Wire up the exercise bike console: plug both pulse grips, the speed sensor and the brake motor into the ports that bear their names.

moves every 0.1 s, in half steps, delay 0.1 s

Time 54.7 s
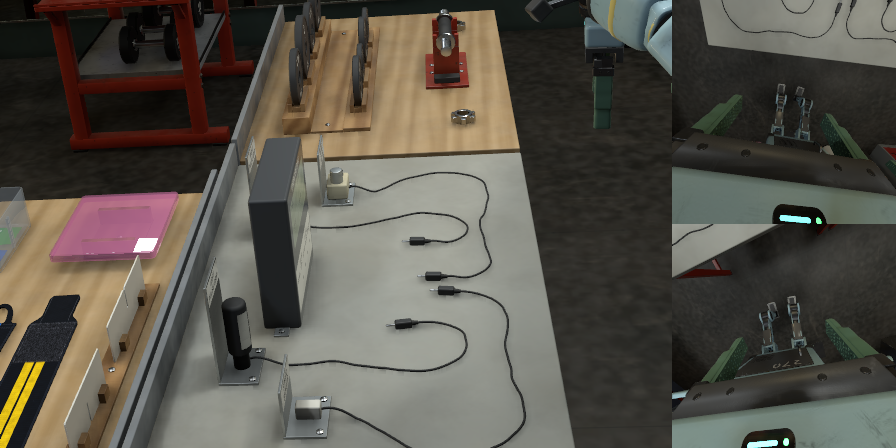C529 R613670646500600500518500598110e622628721 L574656591501600500517499598110e596625520

hold
B504498500
B514493500
B527486500
B539480500
B548476499
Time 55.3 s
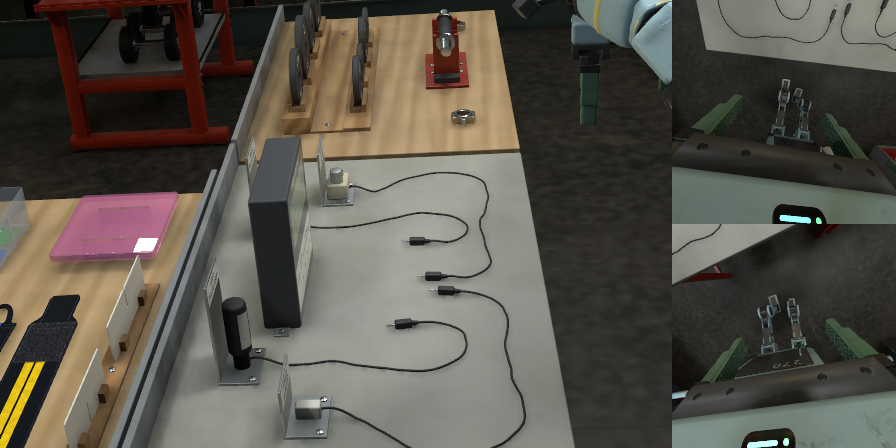C529 R602670655500600500518500598110e613628728 L563656599501600501517499598110e587625527

B552474499
B551474499
B547476500
B539480500
B527486500
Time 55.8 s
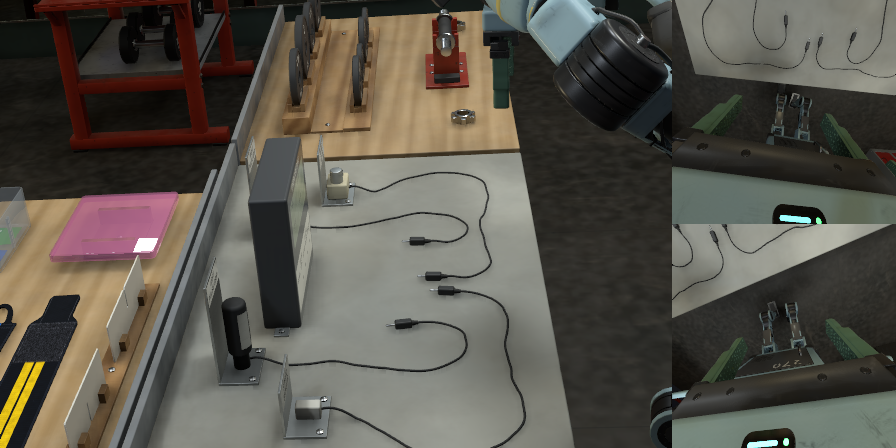C529 R580670672500600500518500598110e590628746 L541657616501600500517500598110e563625545

B514493500
hold
hold
hold
hold
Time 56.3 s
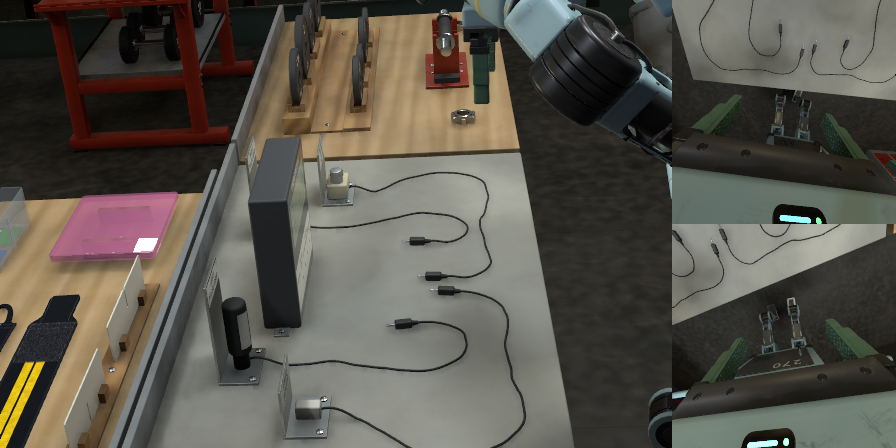C529 R578669673500600500518500598110e587628748 L539656617501600501517499598110e560625547

hold
hold
hold
L499504499
L490526498500498506500
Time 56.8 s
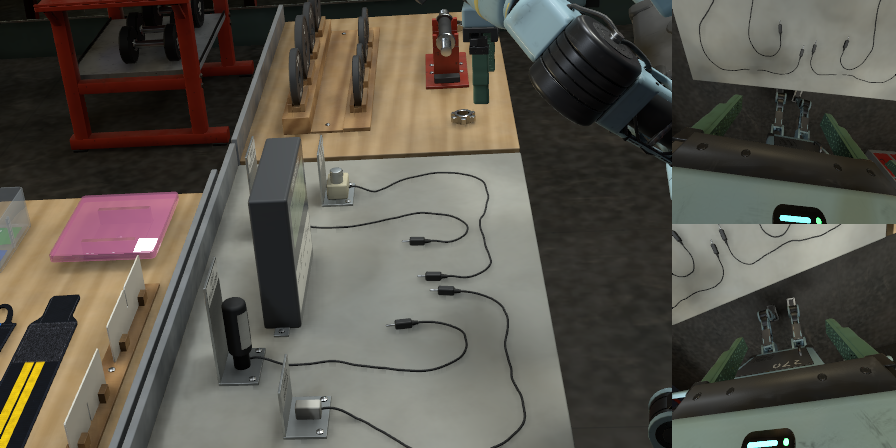C529 R578670673500600500518500598110e587628748 L538657617500600501517499598110e560625547

L479552497501496513500
L469576495500492518500
L463592495500490521460e493528477
L463598495502492523460e491530478
L462598494502492523460e490532480
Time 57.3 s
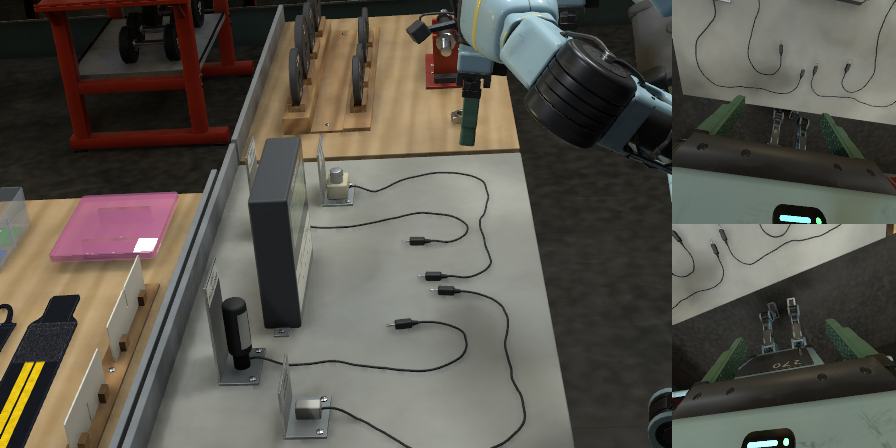C529 R577669673500600500518500598110e587628748 L530680616482598500510501599082e558632542

L462598494502490523460
L462598494502490523460
L463598495501492526471
L463596495501492526500e482536500
L466596495502490523500e480534507
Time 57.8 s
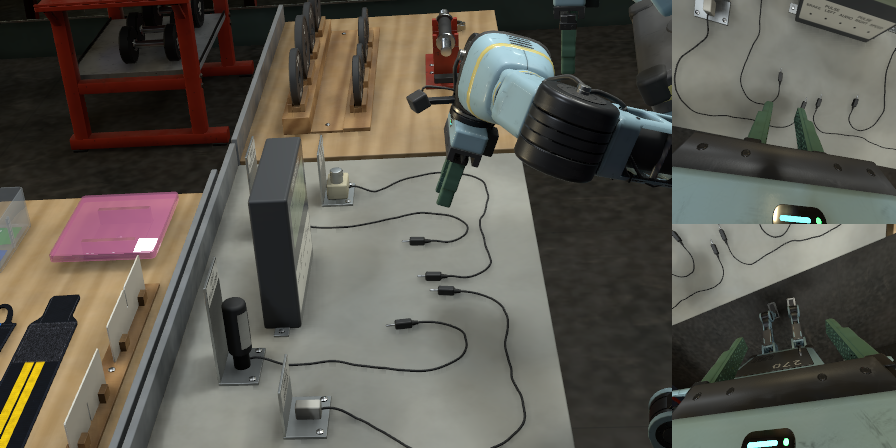C529 R577670673500600500518500598110e587628748 L521704615463593499502502600031e553642540

L466598495502490523500e475540514
L466598495500492524500e472546514
L468596494500492524500e472550517
L473590494502492520500e474552518
Re501498501 L478578496502494514500e478548517
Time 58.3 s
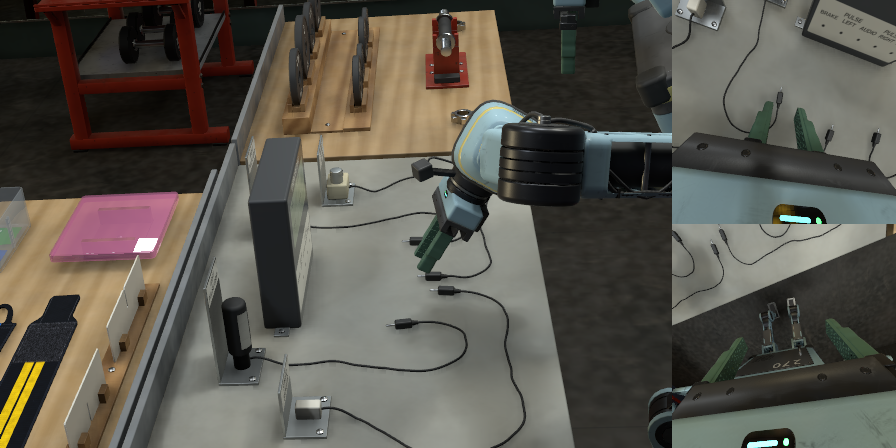C529 R577669673500600500518500598110e587629748 L512732614445583496493500600031e546655544

L482558498
L489544497
L494520500499500501500
L500508500
hold
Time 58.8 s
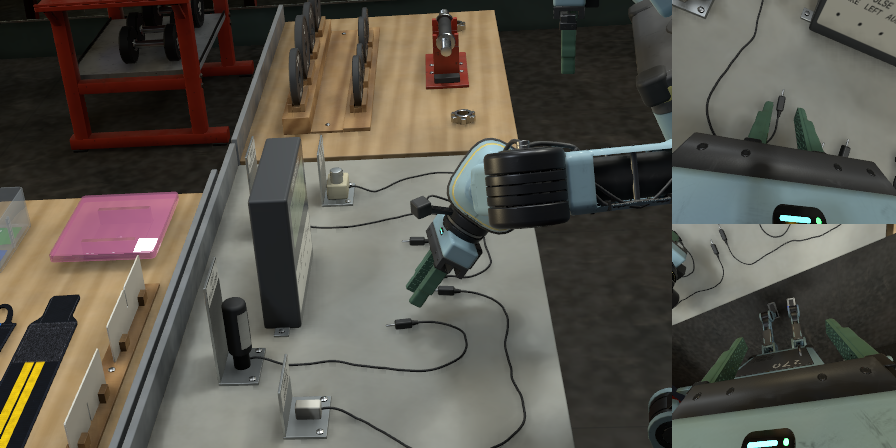C529 R577670673500600500518500598110e587628748 L510740613443582495492500600031e544660547

hold
L492518497
L483536493
L481544493500498500500
L480542496e494522505
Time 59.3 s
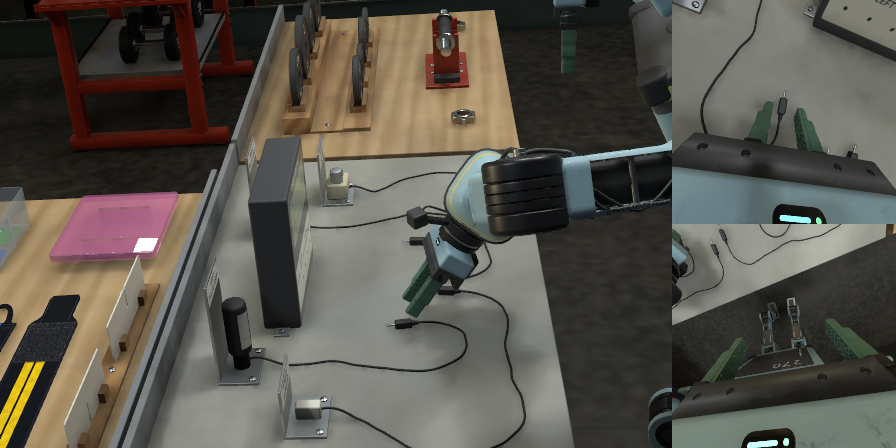C529 R577670673500600500518500598110e587628748 L507747612443582495491500600031e543665547

L487532498e495514507
L492518500e497508505
L497510500
hold
hold
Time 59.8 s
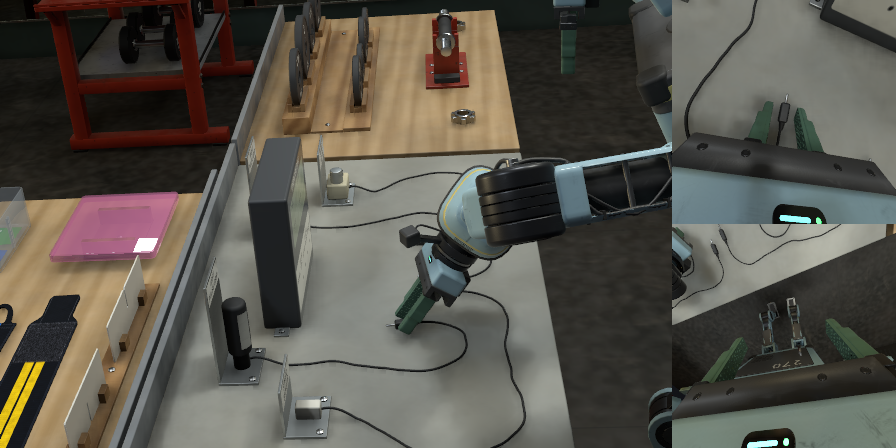C529 R577670673500600500518500598110e587628748 L505751612443582495491500600031e542667548

L500498500500500500469
hold
hold
hold
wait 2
L498484504
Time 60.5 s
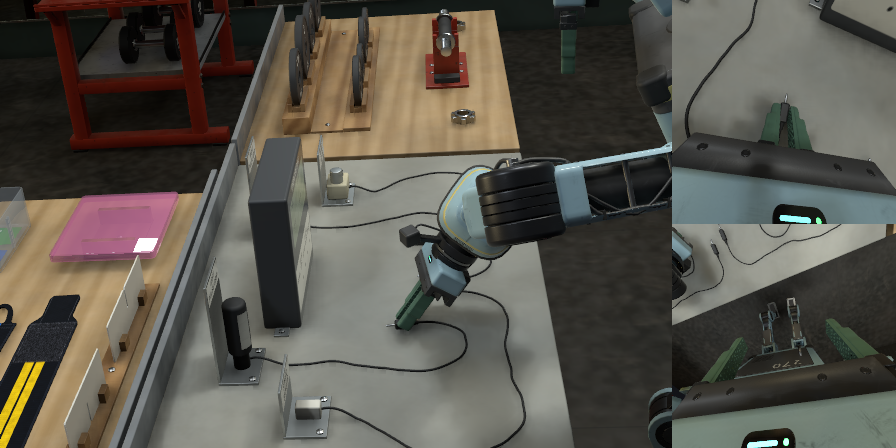C529 R577670673500600500518500598110e587628748 L505751612443582495491500600012e542667548

L492466512500502500500
L477454529500504500500
L462452548500508500500e491470535
L447458561501510501500e488472546
L437472565501510501500
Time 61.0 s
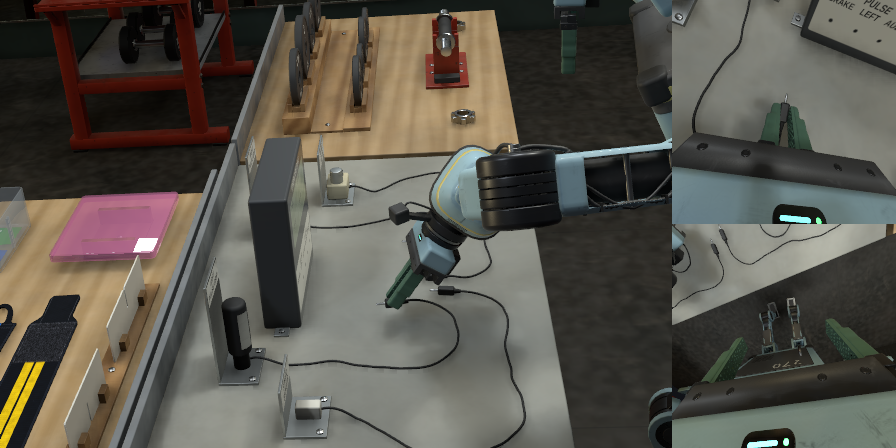C529 R577670673500600500518500598110e587628748 L497740621442582498496500600012e541661554

L427488560501510501500
L425500551499510501500
L432504535500508503500e489510542
L444508518501506501500
L461508505
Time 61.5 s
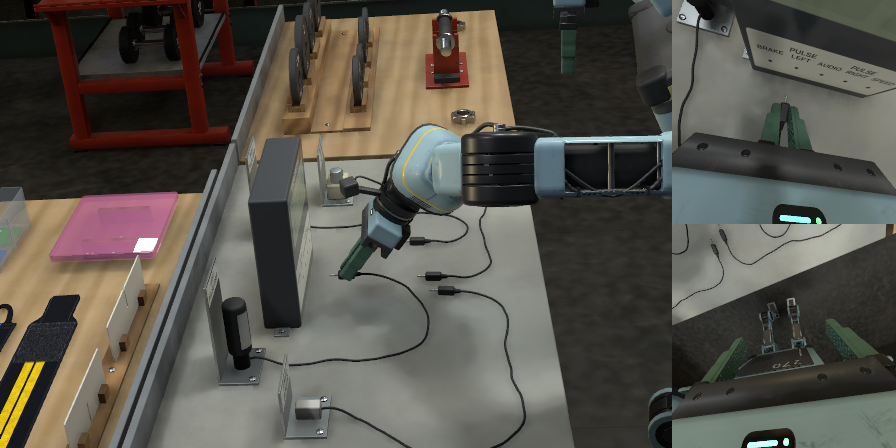C529 R577670673500600500518500598110e587628748 L480739633441581502504500600012e537663566

L477506502500502500500
hold
L497500500
hold
hold
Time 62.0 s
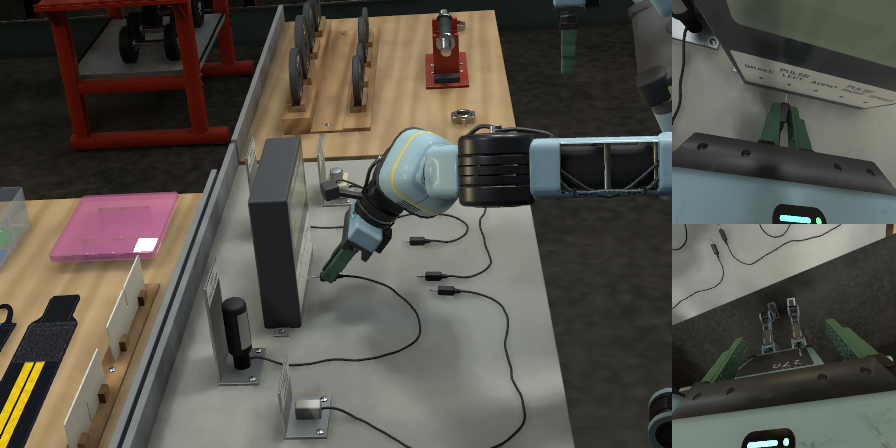C529 R577670673500600500518500598110e587628748 L476740633442581503505500600012e537664567

hold
L497500500
L492500500
L489500502
L489500502
L487500501
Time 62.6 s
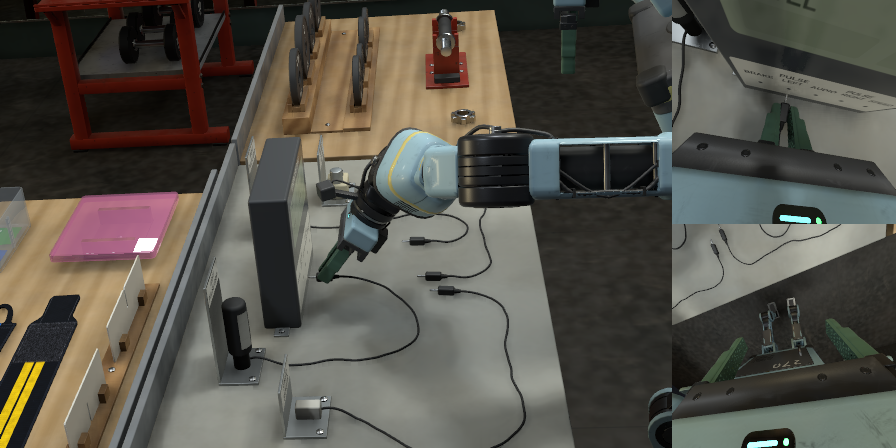C529 R577670673500600500518500598110e587628748 L474740634442581503505500600012e537665568

L487500501
L489500499
L489500499
L487500498
L486500499
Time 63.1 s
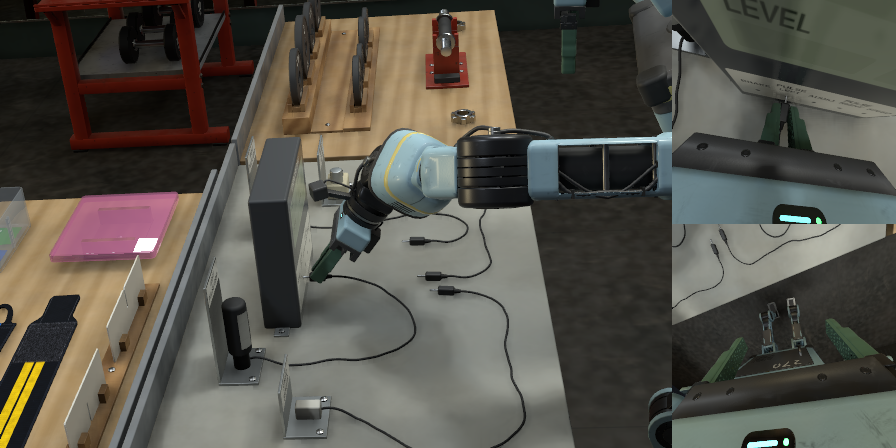C529 R578670673500600500518500598110e587628748 L471740634442581503505500600012e537666569

L483500499
L483500499
L480500499
L479500497
L479502497
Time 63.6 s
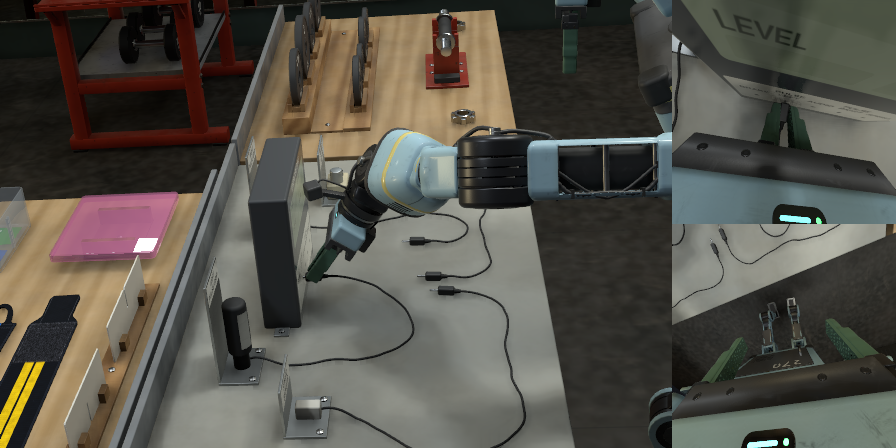C529 R578669673500600500518500598110e587628748 L469740634443582503505500600012e537667570

L487500498
L492500500
L496500498
L501500499
Le501492499
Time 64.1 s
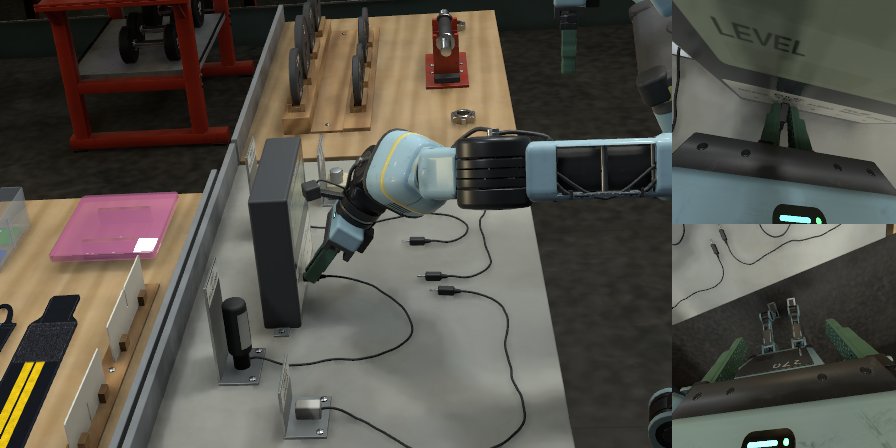C529 R577670673500600500518500598110e587628748 L469740634442581503505500600012e537666570

L501500499
hold
hold
L501500499500500500519
hold
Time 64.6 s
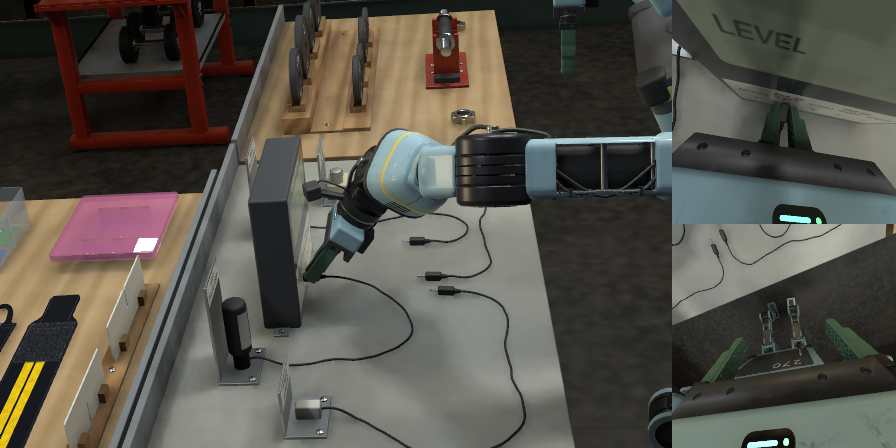C529 R577670673500600500518500598110e587628748 L469740634442581503505500600029e537666570

hold
hold
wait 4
L511490503
L525478507
L544470522
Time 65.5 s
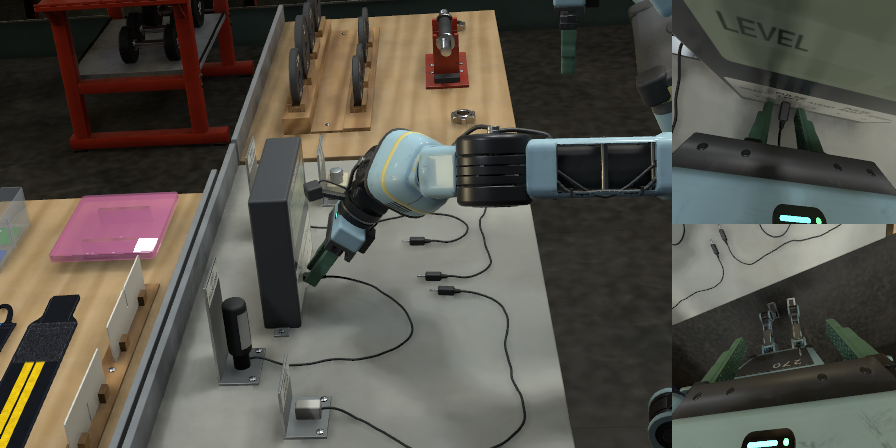C529 R577670673500600500518500598110e587628748 L472738634441581503505500600031e537664569

L559472539
L568482555500502500500e500480527
L570492563499504499500e499480541
L571502568
L570508569499502499500
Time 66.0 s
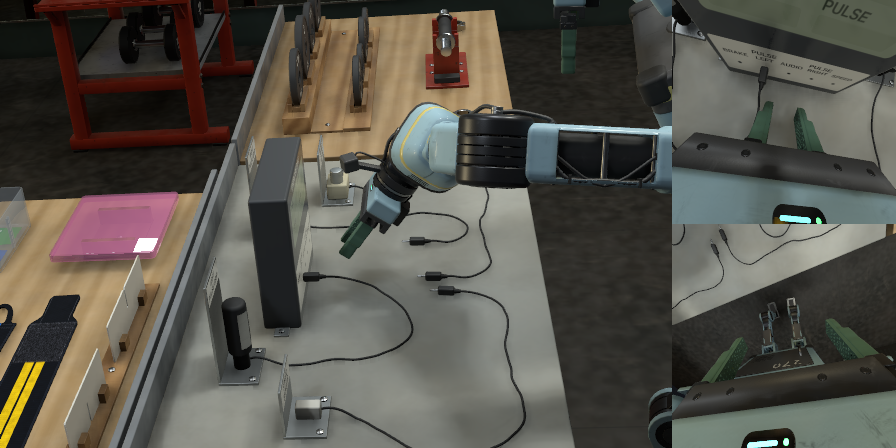C529 R577670673500600500518500598110e587628748 L488734647442581504507500600031e537659577

L567512569500504500500
L567516569e501508561
L567522569501502499500e503510567
L564524569501502499500e506514567
L558524561499504499500
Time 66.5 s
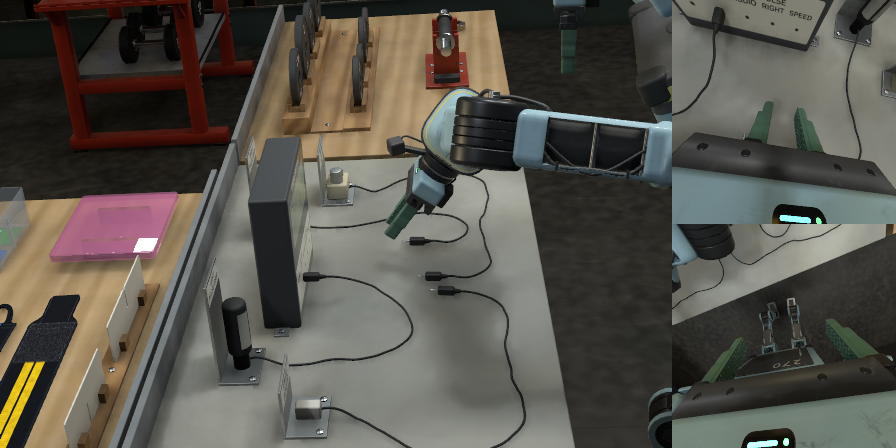C529 R577670673500600500518500598110e587628748 L506738665442582506509500600031e538662593

L550522549
L539520535
L524512524
L512508513
hold
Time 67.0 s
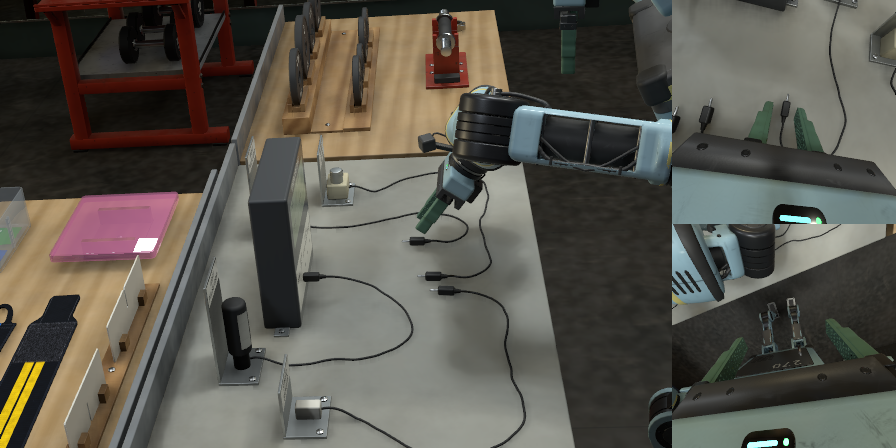C529 R577670673500600500518500598110e587628748 L517743676443582506511500599031e539666603

hold
hold
L499500499500502500500
L499502499
L490522501500500500500
L483542505500498500500e502522514
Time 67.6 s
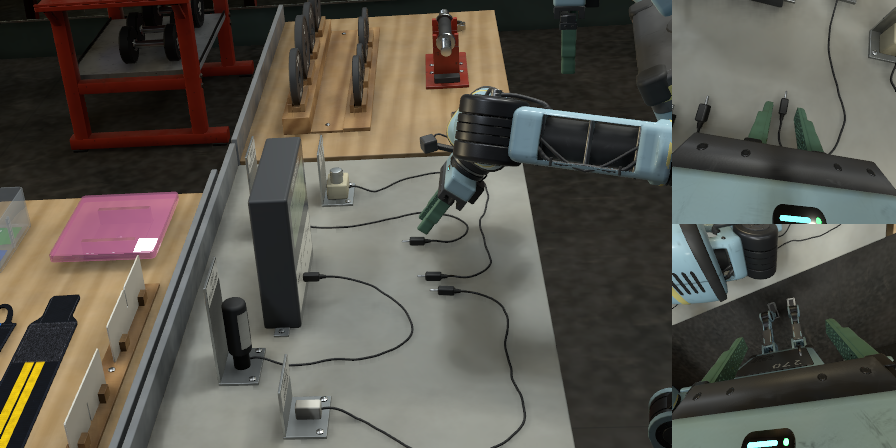C529 R577670673500600500518500598110e587628748 L517743676443582506511500599031e539667603

L486540505e502522514
L491524502
L494510500
hold
hold
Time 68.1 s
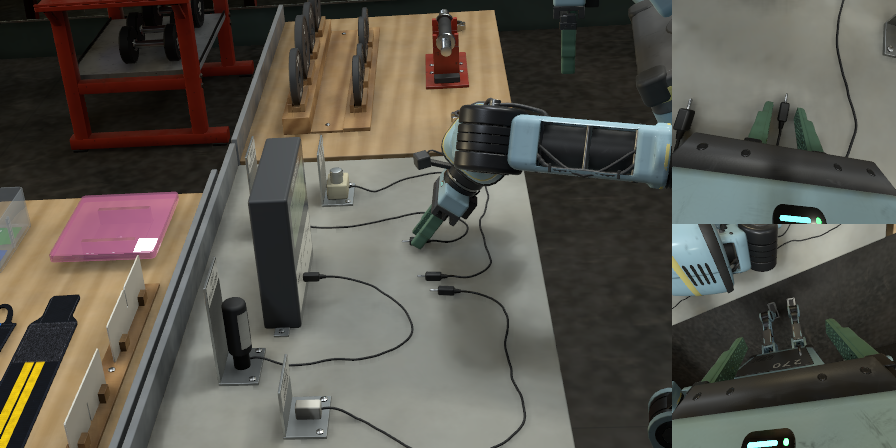C529 R577670673500600500518500598110e587628748 L514751677443582506511500599031e539671605

L500500500500500500469
hold
hold
hold
hold
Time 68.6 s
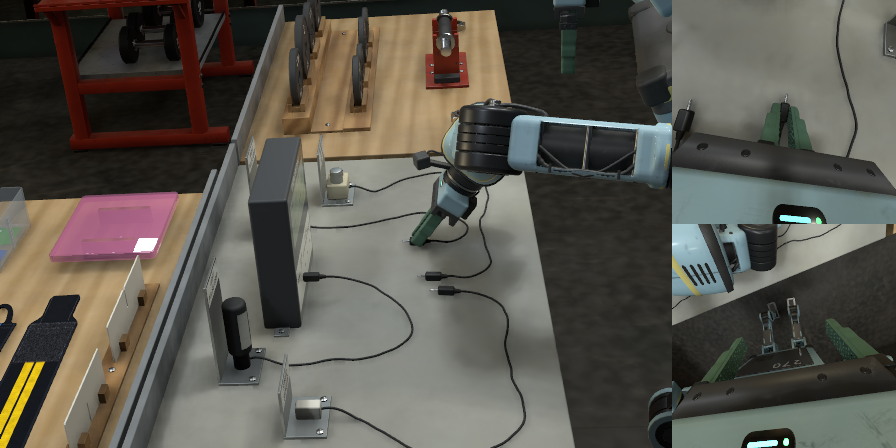C529 R577670673500600500518500598110e587628748 L514751677443582506511500599012e539671605

hold
L495482494
L487462485
L465452464500498500500
L443452446501496501500e490466444
L426462435501496501500e491472436
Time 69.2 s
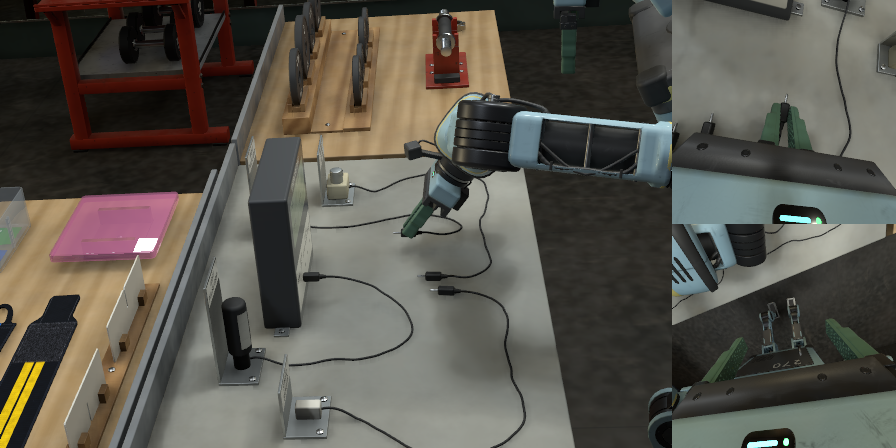C529 R577670673500600500518500598110e587628748 L504740668442581505509500600012e538665596

L416474430500496500500e493482439
L409488434500496500500e494498449
L407496444501496501500e496504463
L418506463500496500500
L432506481
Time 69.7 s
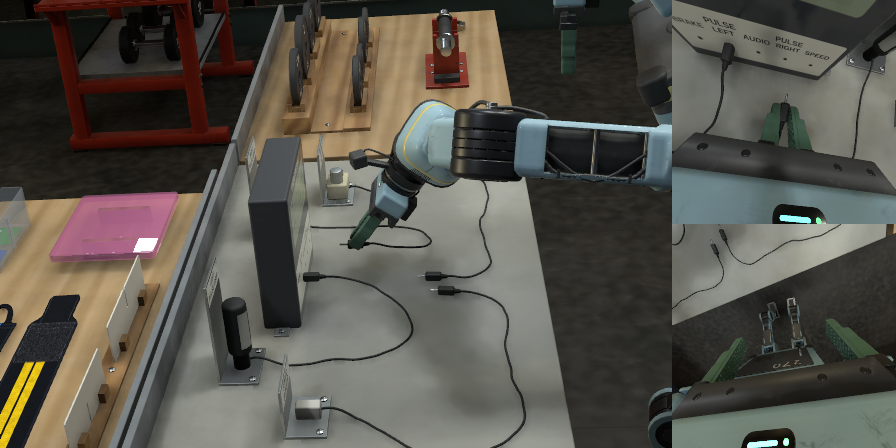C529 R577670673500600500518500598110e587628748 L481739654442581503505500600012e536664584

L455508495500498503500
L473506500
hold
L497500500
hold
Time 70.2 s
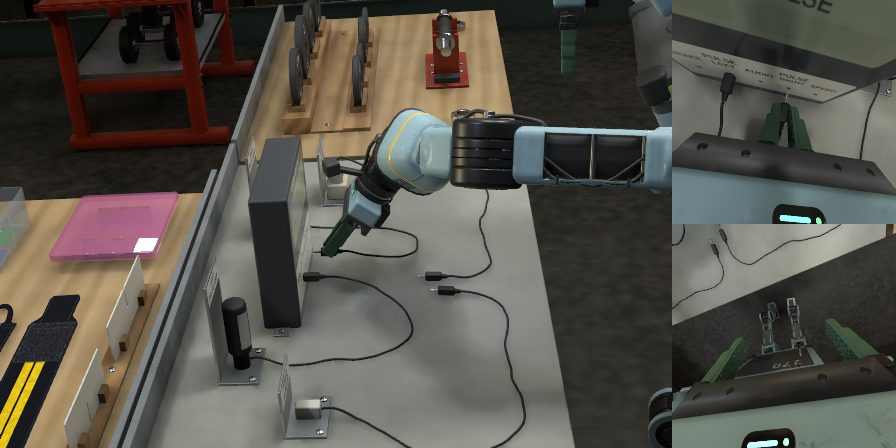C529 R577670673500600500518500598110e587628748 L476740653441581503505500600012e536667586

hold
L497500500
L493500501500502500500
L490500501
L490500501
L490500501
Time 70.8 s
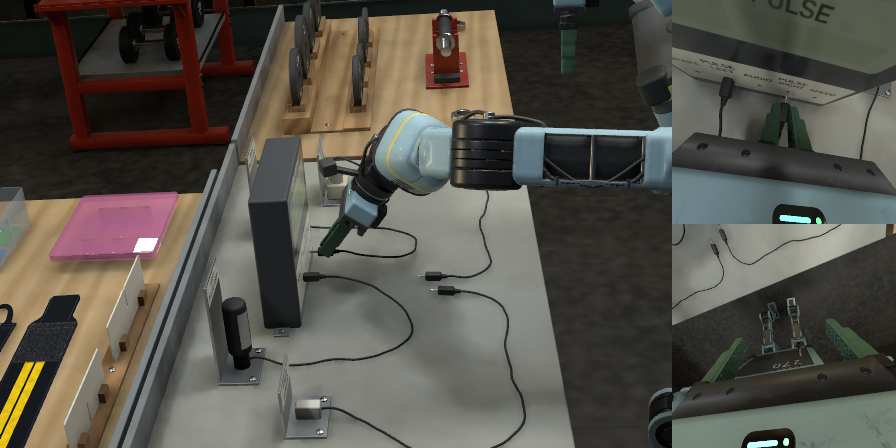C529 R577670673500600500518500598110e587628748 L474740654441581503505500600012e536668586

L489502502
L487500501
L487500501500500500500
L484500501
L483500499
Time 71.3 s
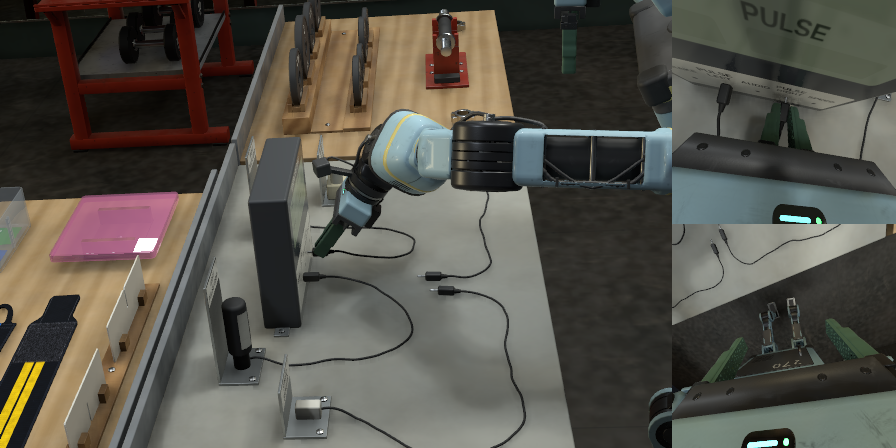C529 R578670673500600500518500598110e587628748 L472740654442581503505500600012e536669587

L483500499
L479500500
hold
hold
L492500500
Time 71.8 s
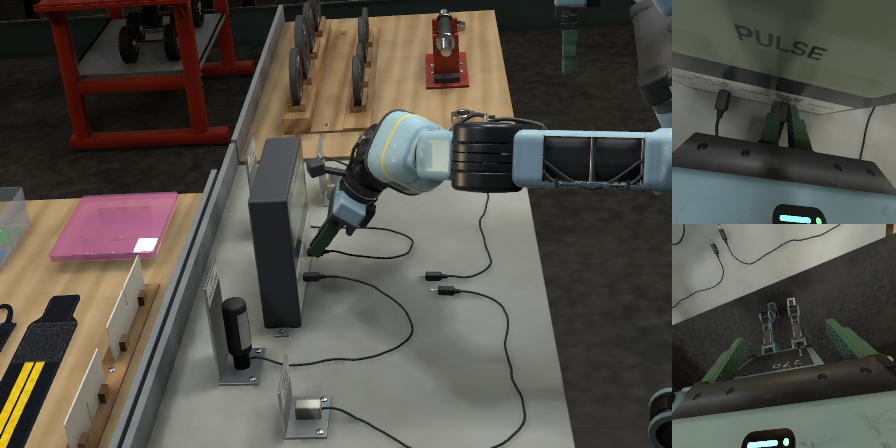C529 R578670673500600500518500598110e587628748 L470740654442582503505500600012e536669588

L497500500
L501500499
L504500499
Le500494500
hold
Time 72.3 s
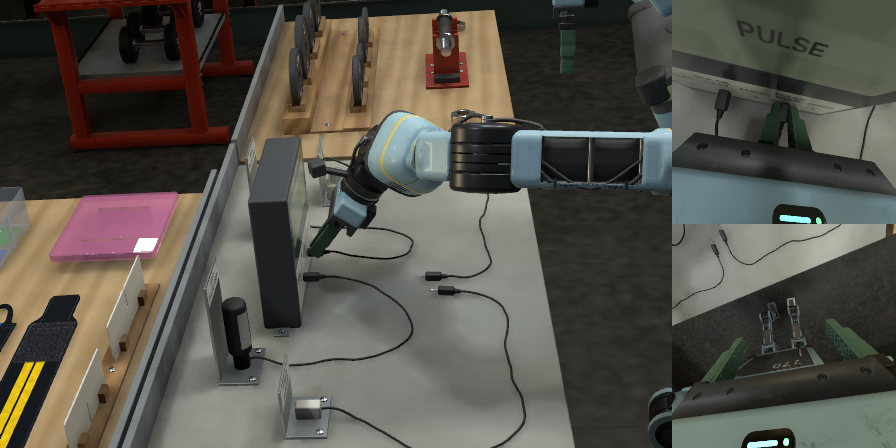C529 R577670673500600500518500598110e587628748 L470740654441581504506500600012e536669588

hold
hold
L501500499499500499519
L500500500
hold
hold
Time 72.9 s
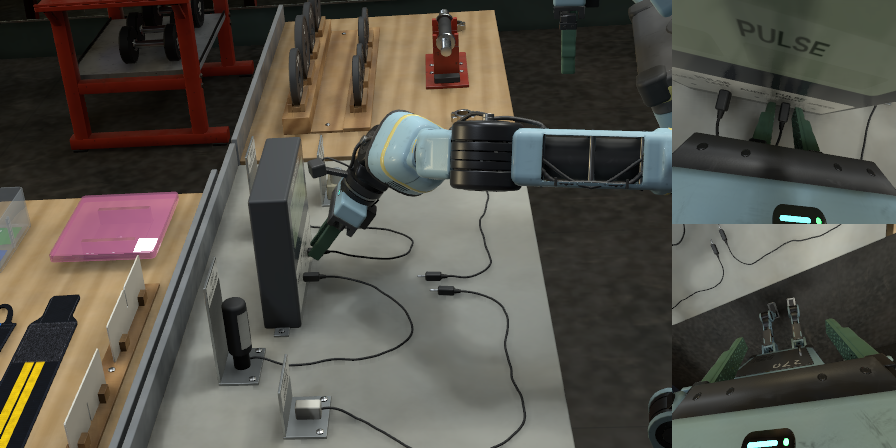C529 R577670673500600500518500598110e587628748 L470740654441581503506500600031e536669588

hold
L514488498
L530474495
L555468486500502500500e502462463
L576474477500504500500e504458451
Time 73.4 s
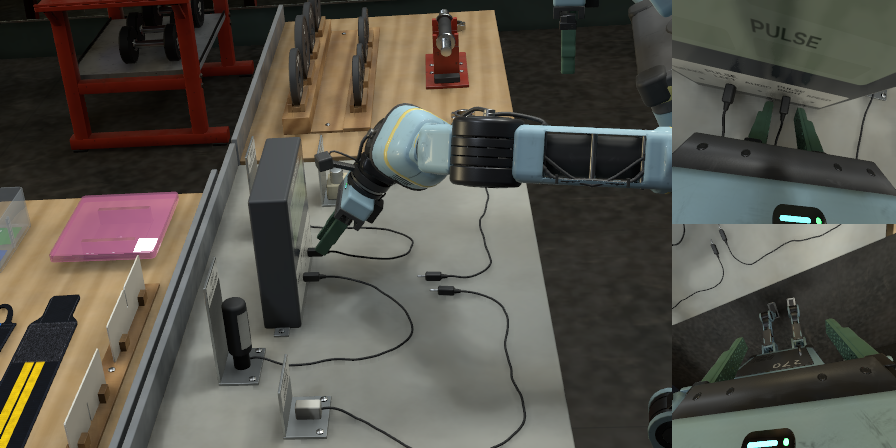C529 R577670673500600500518500598110e587628748 L479735652441581504507500600031e536664584

L591484470500506500500e506462444
L600496464500506497500e507472442
L600508462500508497500e507484445
L600514462499508499500e507490454
L601526460499508499500e505504461
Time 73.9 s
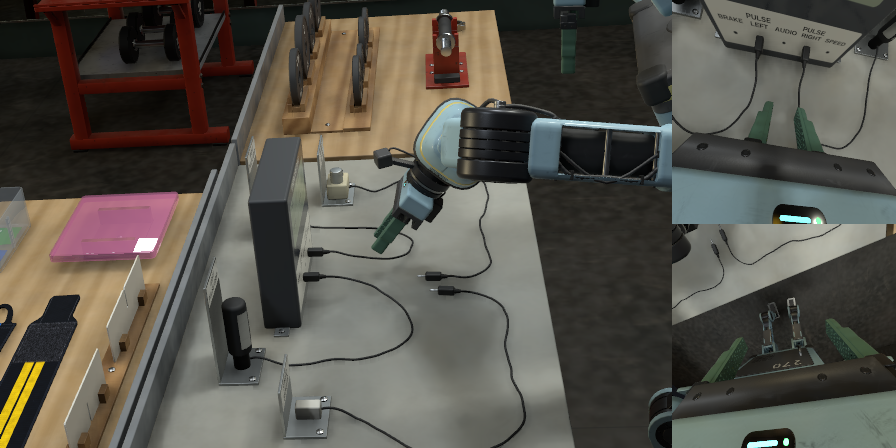C529 R577670673500600500518500598110e587628748 L505735642442581508514500599031e538658569

L596524463500506500500e505504466
L585530466500506497500e503514476
L572528473500506497500e501512480
L555526480
L536516486500502500500
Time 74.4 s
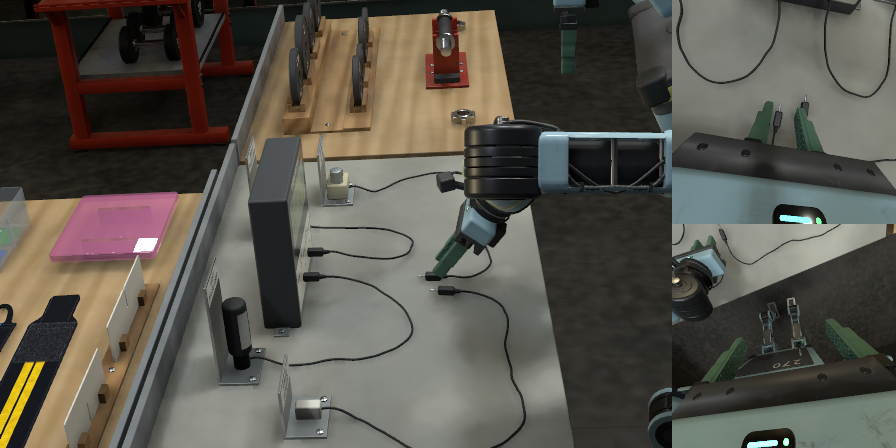C529 R577670673500600500518500598110e587628748 L525742634443582511518500598031e539660563

L519508494
hold
hold
hold
L491524502
L484544503500498500500
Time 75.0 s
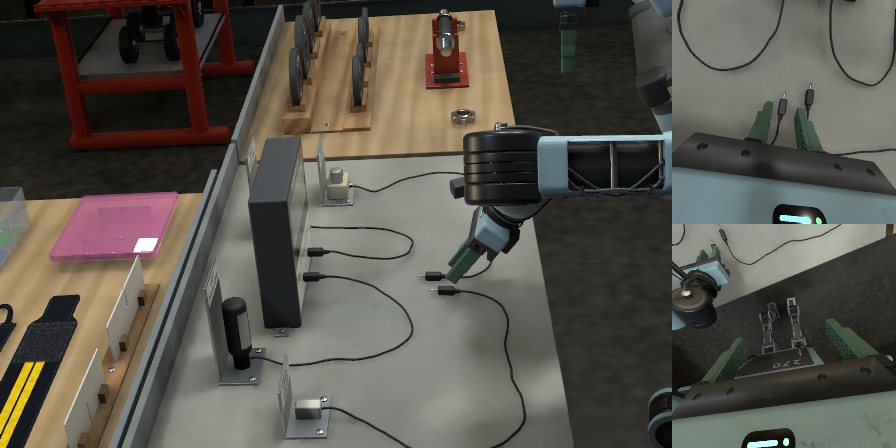C529 R578670673500600500518500598110e587628748 L526744634443582511519500598031e538663563

L486542502e495524512
L493524501
hold
L500504500
hold
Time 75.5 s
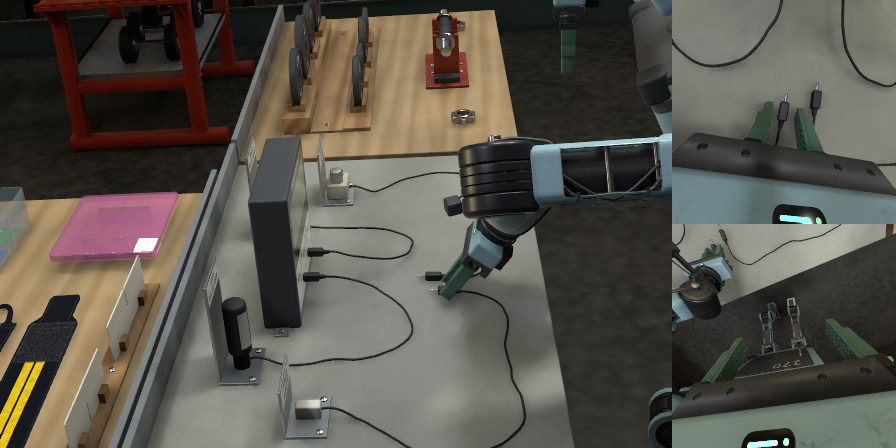C529 R577670673500600500518500598110e587628748 L524750635443582510518500598031e538666565

L500500500500500500469
L500500500
hold
hold
hold
hold
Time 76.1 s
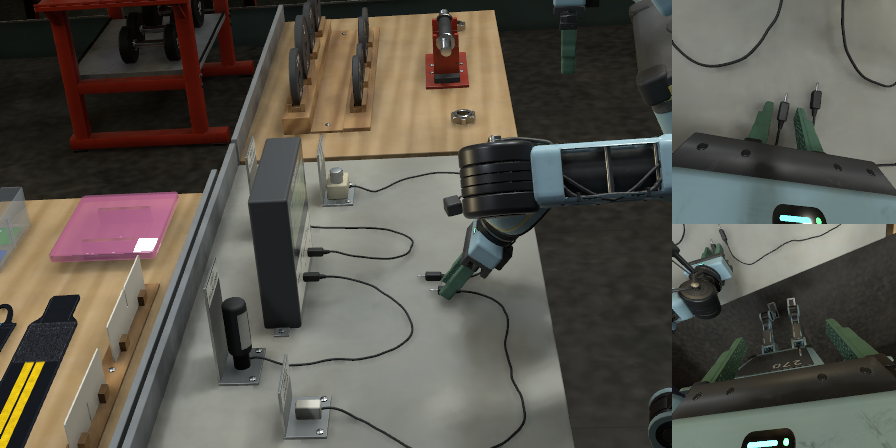C529 R577670673500600500518500598110e587628748 L524750635443582510518500598017e537666564

hold
hold
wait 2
L494482505
L484464515
L460456533500498500500
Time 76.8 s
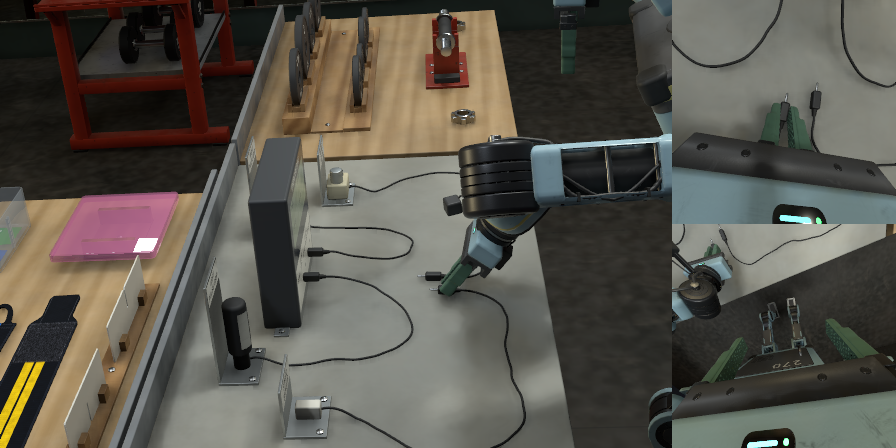C529 R577670673500600500518500598110e587628748 L523748635443582510518500598012e538664565

L441458551500494500500e498472542
L426464561500492500500e496478555
L419472565499492501500e495490558
L414482563501494501500e495506561
L410486562501494501500e497514562
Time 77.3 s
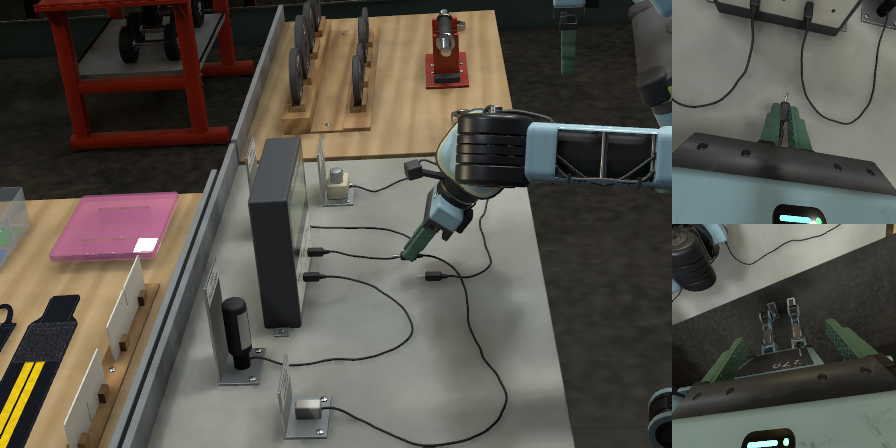C529 R577669673500600500518500598110e587628748 L505739650443582506512501599012e537660578

L411498556501494501500e498522564
L408500550500494503500e501526564
L419506535500494503500e501532552
L435510521e502526538
L456508508501498501500
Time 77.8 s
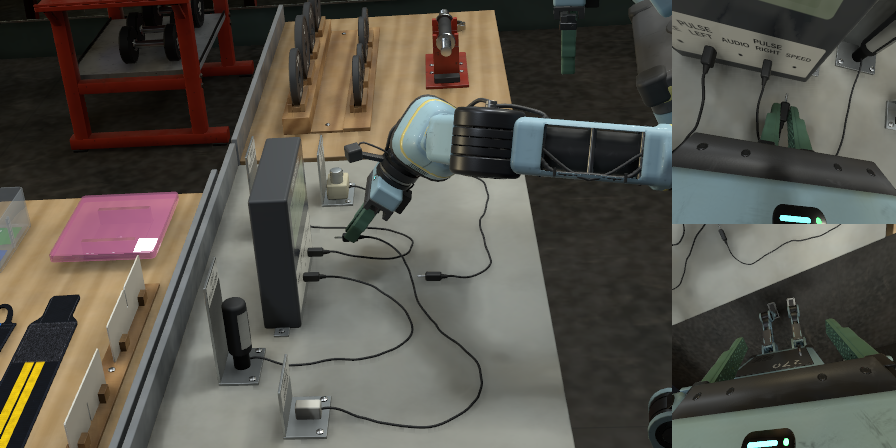C529 R577670673500600500518500598110e587628748 L480739663442581503506500600012e537667593

L474506501
L489504499
hold
hold
hold
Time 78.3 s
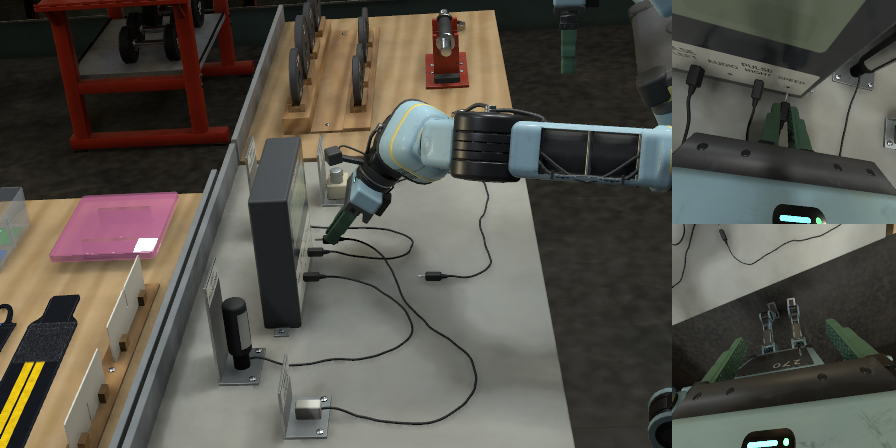C529 R577670673500600500518500598110e587628748 L477740664441581503506500600012e537669595

L496500498
L492500500
L490502501
L490502501
L489500499
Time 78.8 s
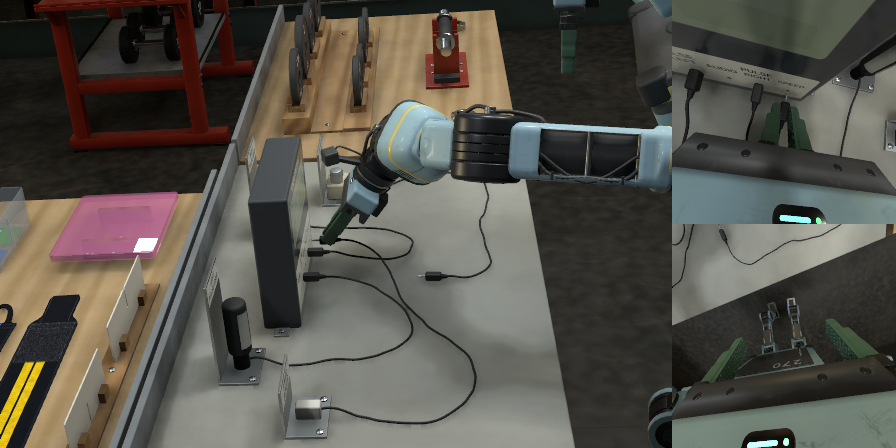C529 R577670673500600500518500598110e587628748 L475740664441581503505500600012e537670596

L490500501
L490500501
L487500501
L484500501
L482500500
